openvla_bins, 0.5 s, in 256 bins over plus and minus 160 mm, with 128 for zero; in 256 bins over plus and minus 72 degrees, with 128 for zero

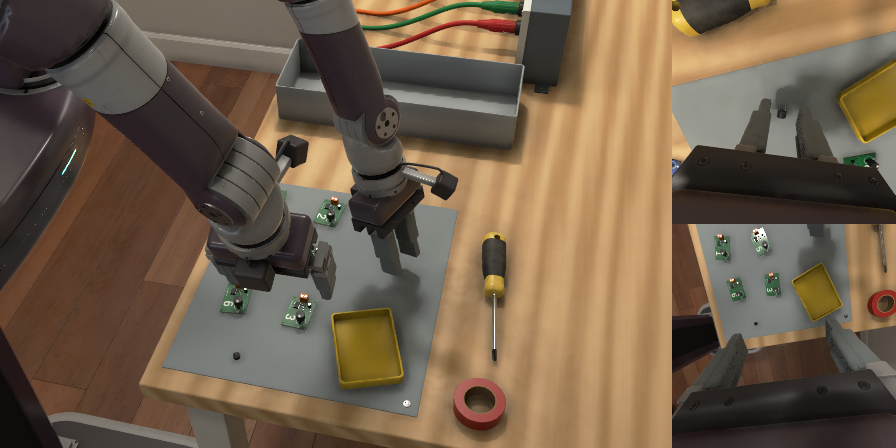R -60 57 907, 12 42 90, 97 14 -20, 94. L 87 44 1135, 22 78 59, -60 59 -54, 32. Camera 890, -2 -69 -72

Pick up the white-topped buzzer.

128 128 128 128 128 128 255 133 134 132 128 127 127 87
